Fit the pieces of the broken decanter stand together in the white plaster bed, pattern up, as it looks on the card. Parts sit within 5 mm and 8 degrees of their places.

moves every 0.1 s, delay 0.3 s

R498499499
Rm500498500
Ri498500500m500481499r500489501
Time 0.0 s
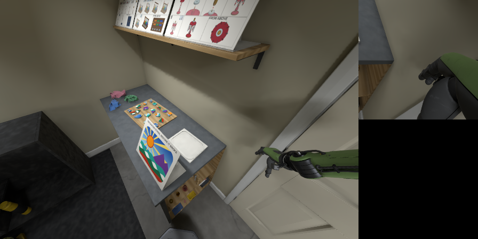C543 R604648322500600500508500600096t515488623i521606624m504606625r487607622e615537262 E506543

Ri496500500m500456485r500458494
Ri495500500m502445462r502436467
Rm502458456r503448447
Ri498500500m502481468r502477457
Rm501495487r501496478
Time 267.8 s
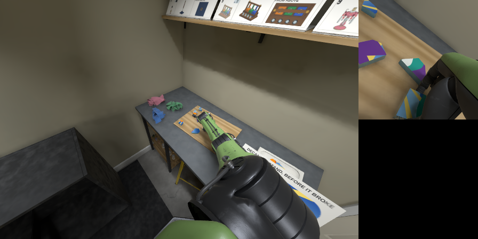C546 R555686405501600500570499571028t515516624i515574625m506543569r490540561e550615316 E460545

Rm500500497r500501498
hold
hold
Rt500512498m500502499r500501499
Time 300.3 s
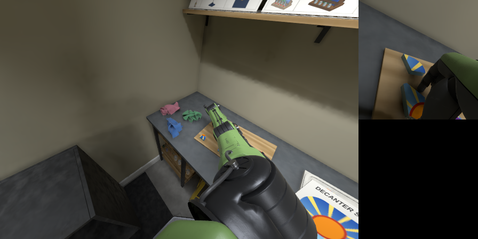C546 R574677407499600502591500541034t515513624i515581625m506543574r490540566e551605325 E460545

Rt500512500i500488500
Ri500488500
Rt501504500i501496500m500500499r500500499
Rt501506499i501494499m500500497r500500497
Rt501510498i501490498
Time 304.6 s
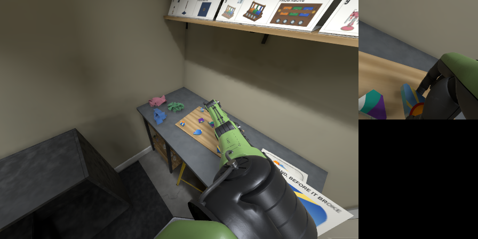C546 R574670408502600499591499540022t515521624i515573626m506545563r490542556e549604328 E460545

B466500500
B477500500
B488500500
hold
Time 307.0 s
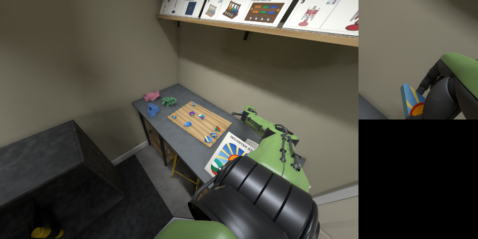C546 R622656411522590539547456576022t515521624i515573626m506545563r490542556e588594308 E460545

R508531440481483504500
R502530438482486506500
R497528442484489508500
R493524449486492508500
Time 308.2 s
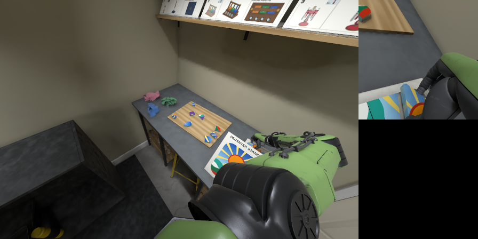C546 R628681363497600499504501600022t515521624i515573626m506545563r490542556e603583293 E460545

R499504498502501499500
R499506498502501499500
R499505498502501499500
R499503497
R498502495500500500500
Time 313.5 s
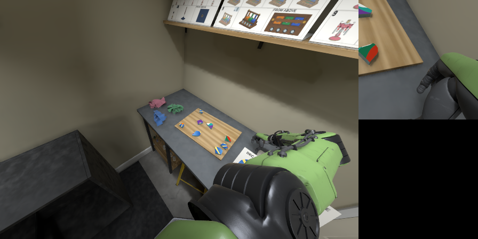C546 R628679361490599495504505600030t515515624i515578626m506544574r490540566e603582295 E460545

B574500499
B572500500
B570500500
B565500499
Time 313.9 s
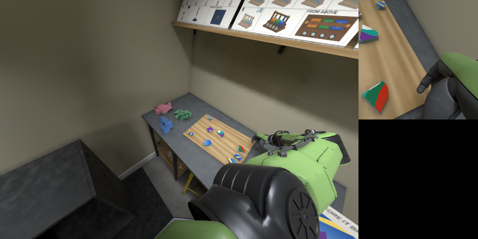C546 R628679361491599495504506600030t515515624i515578626m506544574r490540566e604582294 E460545

B560500499
B553500499
B545500500
B537500500
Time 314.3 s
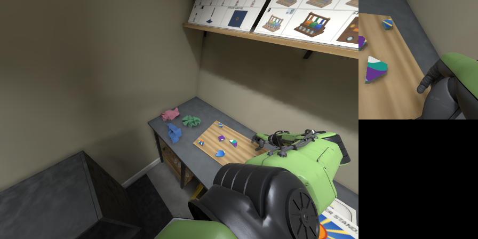C546 R628679361491599495504506600030t515515624i515578626m506544574r490540566e604582294 E460545

B528500500
B519500500
B509500500
B502500493
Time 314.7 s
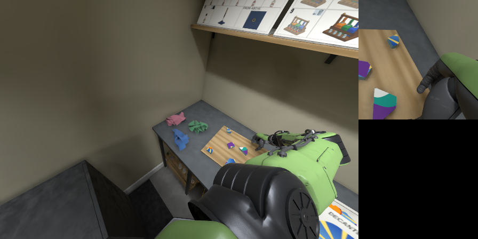C546 R628679360491599495504506600030t515515624i515578626m506544574r490540566e604581293 E460545

B499500478
R501499496 B500500459
R501498494 B500500444
B500500436
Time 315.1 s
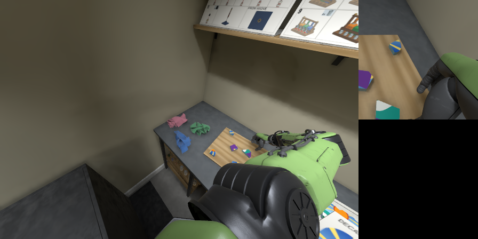C546 R628679360491599494504506600030t515515624i515578626m506544574r490540566e604581293 E460545

B500500438
B500500448
B500500464
B500500484
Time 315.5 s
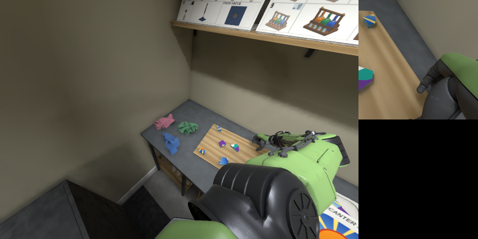C547 R629682357491599494503507600030t515515624i515578626m506544574r490540566e602582285 E460545

R491491493
hold
hold
R492488486
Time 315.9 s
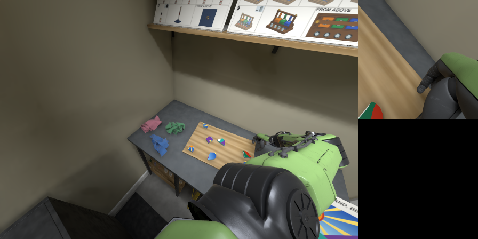C546 R629680358491599495504505600030t515515624i515578626m506544574r490540566e603583289 E460545

hold
hold
hold
hold
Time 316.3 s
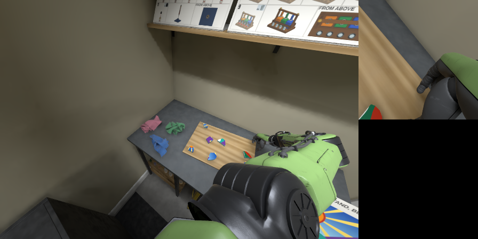C546 R629681358490599495504506600030t515515624i515578626m506544574r490540566e603582288 E460545

hold
hold
R491489501504504499500i500501500
R489488516508509497500
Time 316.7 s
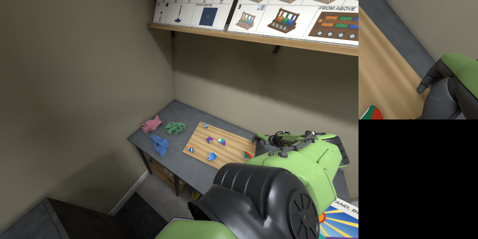C546 R628681358490599494504506600030t515515624i515578626m506544574r490540566e603582288 E460545

R485487530513515497500
R483484535516519497500
R481483535517522497500
R479483530517524498500
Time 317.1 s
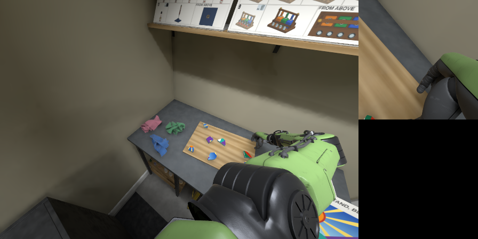C546 R628680364492600500509501600031t515515624i515579626m506544574r490540566e602583289 E460545

R477485524516526500500
R476487519514526502500
R473490512512526503500
R471494507510527505500
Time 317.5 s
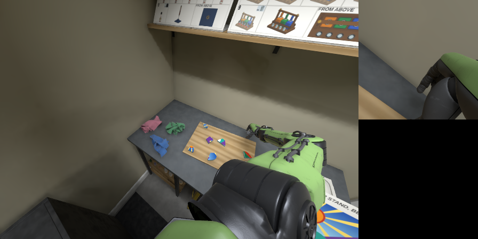C546 R622678384498597523538480590031t515515624i515579626m506544574r490540566e598589292 E460545

R467499503508527506500
R462501504506527508500
R456500504504527509500
R452498502501527511500
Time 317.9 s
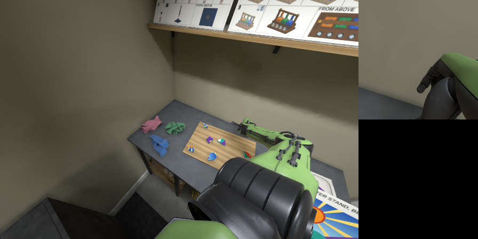C546 R612673395505592538569469566031t515515624i515579626m506544574r490540566e593594294 E460545

R446498496499526512500
R442497491496525512500
R438497485494523512500
R437498482492521512500
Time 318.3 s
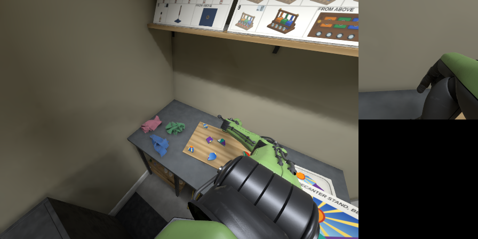C546 R595675398508591540592477533031t515515624i515579626m506544574r490540566e580607298 E460545

R437500478491519511500
R439501475489518511500
R441503470488516509500
R442505466487514508500
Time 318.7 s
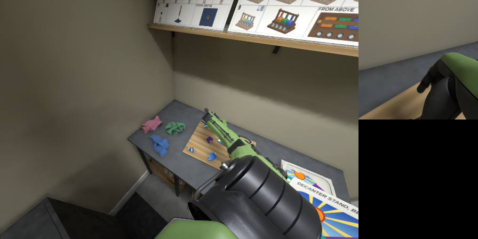C546 R569676394504595530600495502031t515515624i515579626m506544574r490540566e562615305 E460545

R445510461486513506500
R449514458485512505500
R458517458485510502500
R468517460487508501500
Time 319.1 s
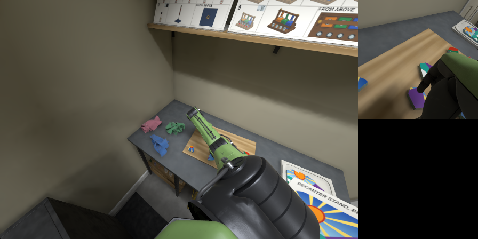C546 R543679383496599514597507479031t515515624i515579626m506544574r490540566e543619308 E460545

R480516465490506500500
R488512472493504499500
R496506482496502500500
hold
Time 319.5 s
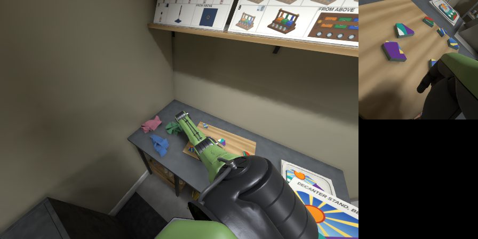C546 R524686367494600495593504463031t515515624i515579626m506544574r490540566e529621308 E460545

hold
R503497494500500500500
hold
R503498491503500499500
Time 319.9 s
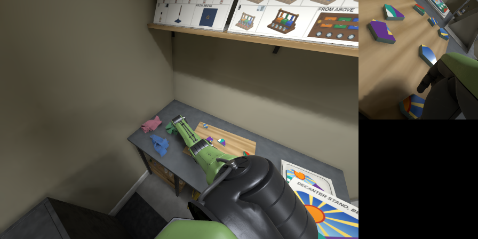C546 R520690361494599488592500460031t515515624i515579626m506544574r490540566e525621307 E460545

R503499488504501498500
R504502487
R504504489499501499500
R504506491497501500500
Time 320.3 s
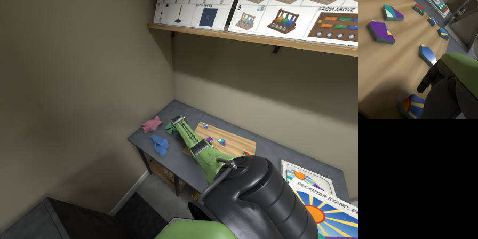C546 R521690360495599490592501460031t515515624i515579626m506544574r490540566e525622306 E460545

R502506494
R502504495
R502501495
R503499494
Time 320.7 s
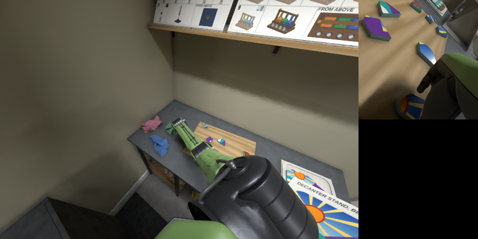C546 R521693358496599489591499458031t515515624i515579626m506544574r490540566e526624305 E460545

R503498494500500500500
hold
hold
R502497494
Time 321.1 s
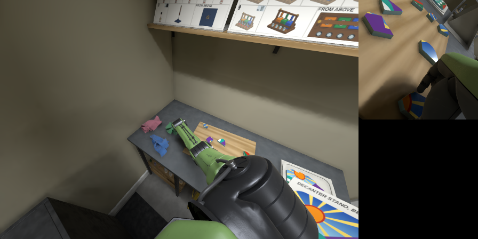C546 R521694358495599489591499458031t515515624i515579626m506544574r490540566e525623305 E460545

hold
Rt500508500i500491500
Rt500512500i500488500
Rt500502500i500497499
Rt501505499i501495498m500500499r500500499
Rt501509498i501490498m500500497r500500497
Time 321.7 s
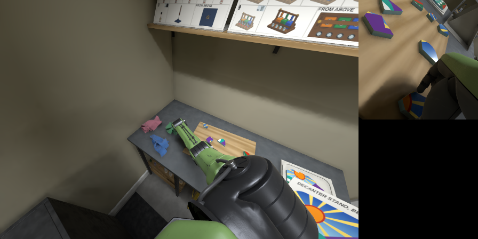C546 R521694358495599488591499458029t515516624i515577626m506544574r490540566e525623306 E460545

Rt501511498i501489498
R502495494m500500497r500500497
R502492494t500511498i501489498m500500497r500500497
R502488497502499500500m500500497
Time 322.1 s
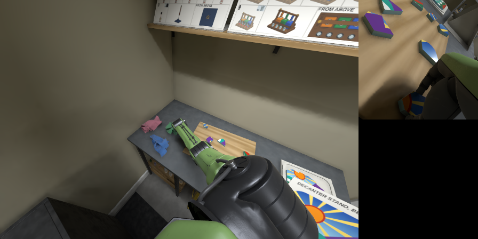C546 R521694358495599488591499458020t515522624i515571625m506544573r490540565e525623305 E460545

R500485501504498501500m500500497r500500497
R499486502504498501500
R500491499m500500497r500501497
R502496497501500500500
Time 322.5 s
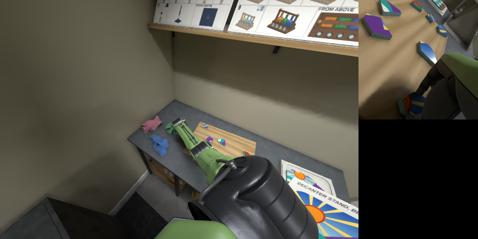C546 R521692358496599489591499459020t515522624i515571625m506544569r490540561e526623305 E460545

R502498496
Rm500501497r500501499
hold
hold
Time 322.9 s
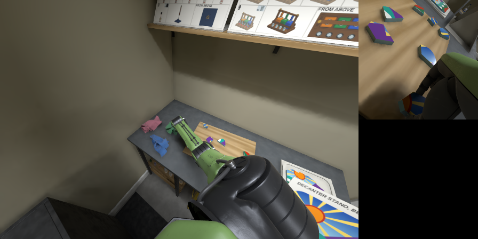C546 R520689360495600492592502460020t515522624i515570625m506544566r490541557e527624304 E460545

R502497494r499501499
R503497493
R504497493500500499500
hold
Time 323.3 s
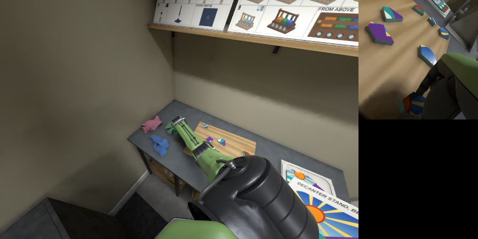C546 R520689360495600493592502460020t515522624i515570625m506545563r490542557e527624304 E460545

R502498496
hold
hold
R500497498502499501500
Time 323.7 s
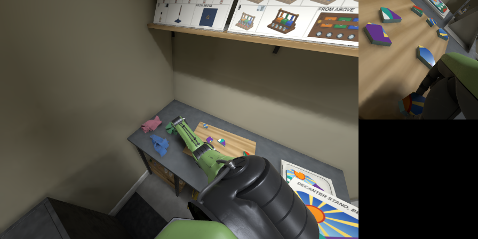C546 R521689359496600492592501460020t515522624i515570625m506545563r489543556e528624304 E460545

R499497501503498501500
R500496501503499501500
R501494501503499501500
R506490508505497501500
R512485518507494502500
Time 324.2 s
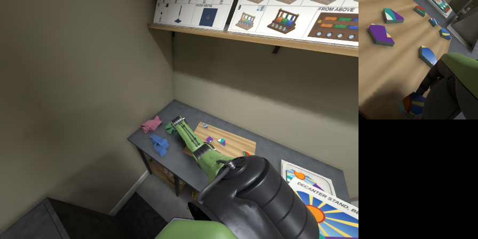C546 R520688361494600495592503461020t515522624i515570625m506545563r489543556e528625303 E460545

R520478530510491502500
R527473538512488502500
R534472542514485500500
R538472542515482499500
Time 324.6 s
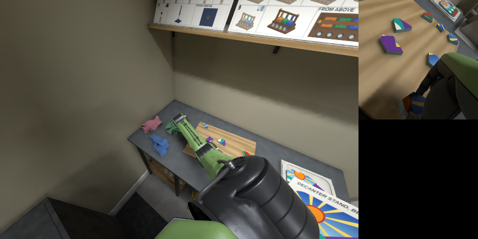C546 R523684367492600502594508467020t515522624i515570625m506545563r489543556e531624304 E460545

R542473540516479496500
R544476536515477494500
R545480531514476492500
R544484526513476490500
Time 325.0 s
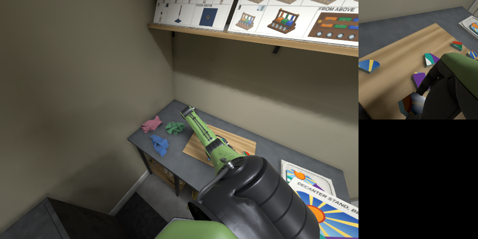C546 R535673387490598519599512491020t515522624i515570625m506545563r489543556e542620308 E460545

R542488520511475489500
R540491515509475488500
R538494510508475487500
R537495505507475487500
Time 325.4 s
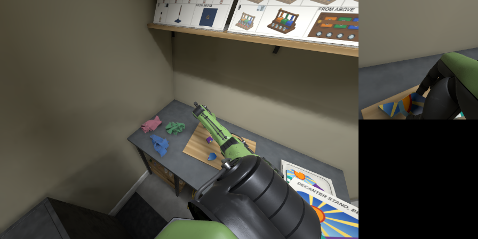C546 R552666402492594534597499526020t515522624i515570625m506545563r489543556e557616307 E460545

R535497501505475487500
R533498498504475487500
R530499495503474487500
R528500493502474487500
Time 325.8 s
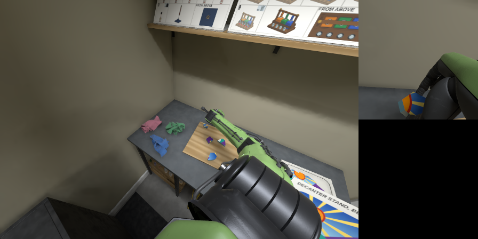C546 R566665408495591541579479557020t515522624i515570625m506545563r489543556e573610303 E460545

R526501489500474487500
R525503485500475487500
R523504479499474487500
R521505473498474488500
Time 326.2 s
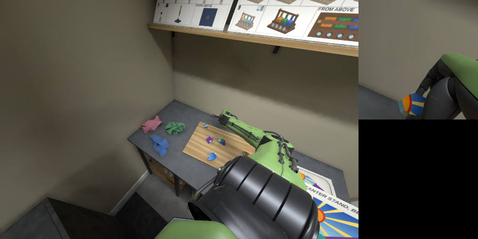C546 R578664409496591541548466581020t515522624i515570625m506545563r489543556e586601299 E460545

R520501467498474489500
R519496462497474489500
R517490460496473490500
R515486458495473490500
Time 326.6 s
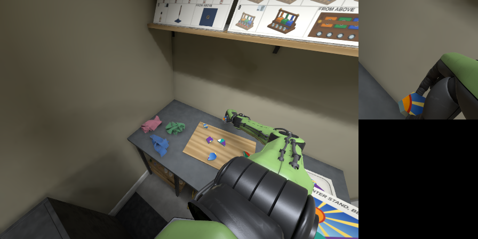C546 R588667407498593537509463592020t515522624i515570625m506545563r489543556e591594298 E460545

R514482459494473490500
R511478459493473491500
R508473461493473492500
R504469462493473492500
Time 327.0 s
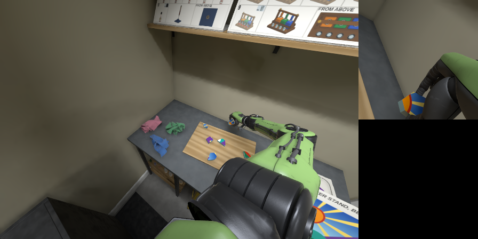C546 R597666398499595531468470590020t515522624i515570625m506545563r489543556e595587298 E460545

R500466464492473492500
R497464466492474492500
R493464470493476494500
R489467473494479495500
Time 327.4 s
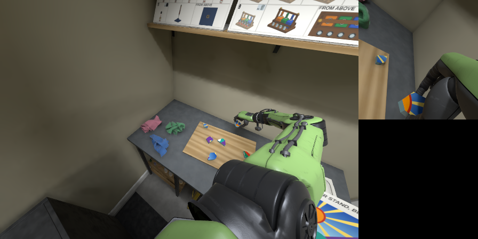C546 R603658388500598522433484573020t515522624i515570625m506545563r489543556e596577301 E460545

R487472476494483496500
R486477479496488497500
R487483482498493498500
hold
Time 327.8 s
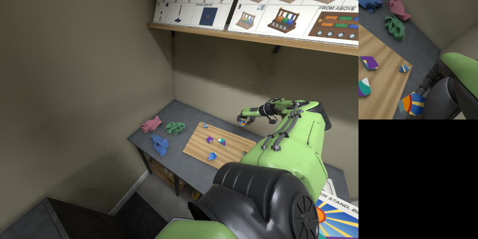C546 R604648383503599514412496548020t515522624i515570625m506545563r489543556e594568306 E460545

hold
R491492483500501500500
hold
B500500501
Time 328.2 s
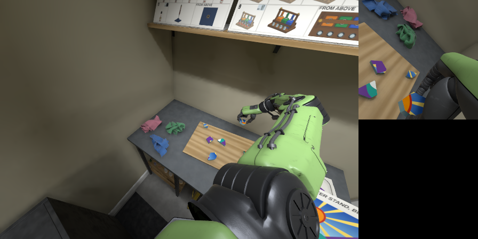C546 R603645382504599511408499540020t515522624i515570625m506545563r489543556e592565309 E460545

B500500510
B500500527
R490492485 B500500547
R488492486 B500500560
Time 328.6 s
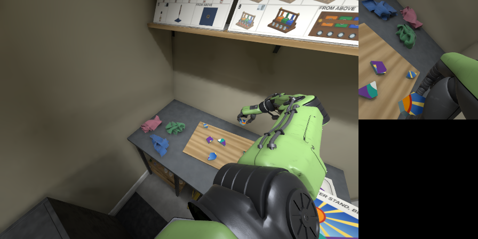C546 R603645381504599510408499540020t515522624i515570625m506545563r489543556e592565309 E460545

B500500565
R489491485 B500500561
B500500551
B500500534
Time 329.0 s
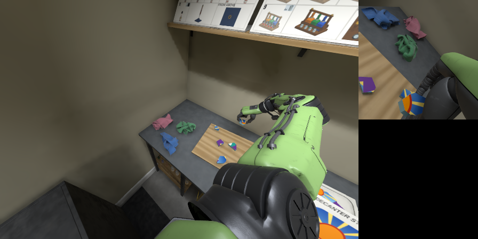C546 R602645382503599510409499540020t515522624i515570625m506545563r489543556e594565307 E460545

R494493483 B499500516
R495496489 B494500503
B485500498
B475500499
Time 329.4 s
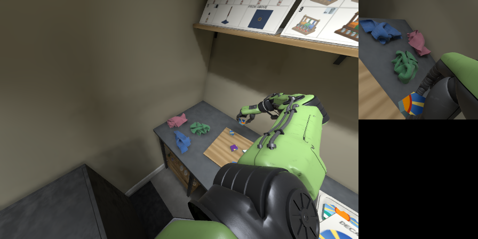C546 R602644383504599511409499541020t515522624i515570625m506545563r489543556e592565313 E460545

B464500499
B455500499
B446500500
B439500500
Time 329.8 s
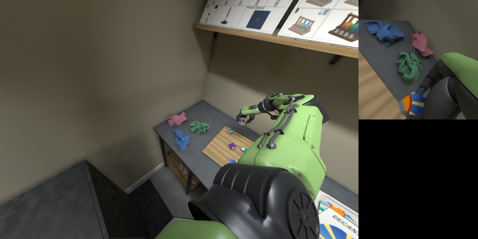C546 R602644383504599510409500541020t515522624i515570625m506545563r489543556e592565314 E460545

B434500500
B430500500
B428500500
B427500500
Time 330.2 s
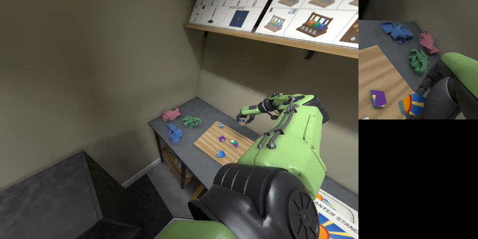C546 R603643383504599511409499541020t515522624i515570625m506545563r489543556e591565317 E460545

B428500500
B431500500
B435500500
B441500499
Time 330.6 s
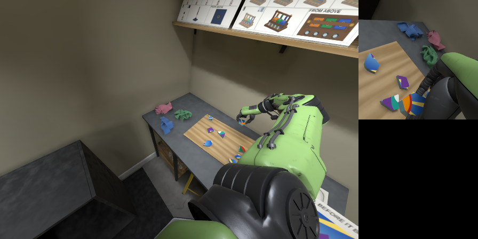C546 R602644383504599511409499541020t515522624i515570625m506545563r489543556e590565317 E460545

B448501499
B456501500
B465500501
B475500503
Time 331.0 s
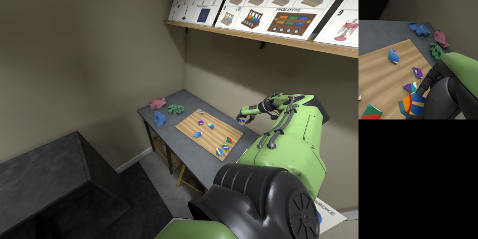C546 R602644383503599511409499541020t515522624i515570625m506545563r489543556e590565317 E460545

B486500501
B495500496
B500500482
R496499499 B501500463
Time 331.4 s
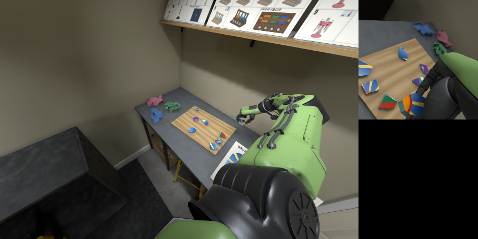C546 R602644384503599511409499541020t515522624i515570625m506545563r489543556e591565316 E460545

R500499495 B501500446
B500500437
B500500436
B499500443
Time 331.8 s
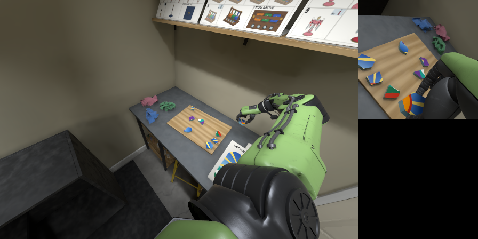C546 R603645382504599510409500541020t515522624i515570625m506545563r489543556e592565311 E460545

R486486478 B500500457
B500500476
R484489484
R488492486
